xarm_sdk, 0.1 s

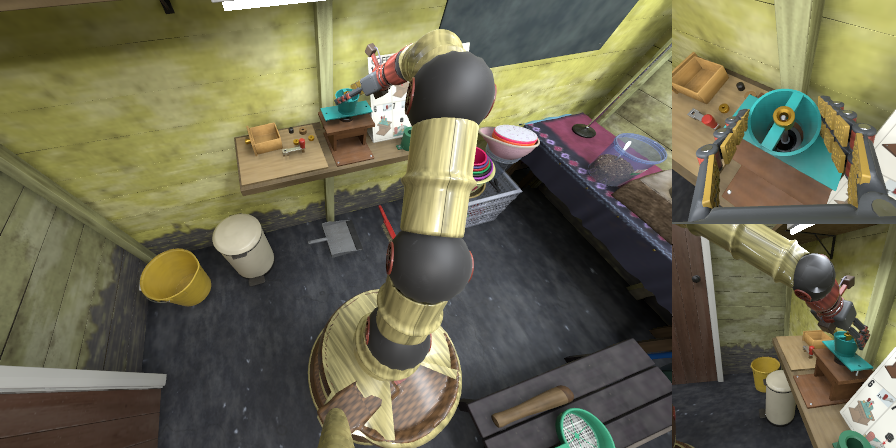R 726 -373 978, 76 17 -63, 22 -97 0, 83. Base. Camera 35 148 1485, 44 -30 -84, -56 -83 0
arm.set_servo_cartesian([726.2, -372.8, 978.4, 180.0, -51.1, 13.0])
arm.set_gripper_position(537)
base.move(0.0, 0.0, 0.0)

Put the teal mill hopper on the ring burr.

arm.set_servo_cartesian([725.6, -372.8, 973.4, 179.9, -51.1, 13.0])
arm.set_gripper_position(475)
base.move(-0.1, 0.0, 0.0)
